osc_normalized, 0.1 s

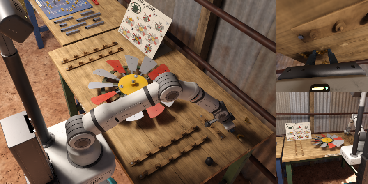R 811 -187 16, 52 -11 -85, 20 98 0, 39. Base. Camera -79 -660 1202, 36 58 -73, 86 -51 2

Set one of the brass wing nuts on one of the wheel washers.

[-0.016, 0.019, 0.037, -0.002, 0.010, 0.014, 0.98, 0.000, 0.000, 0.000]
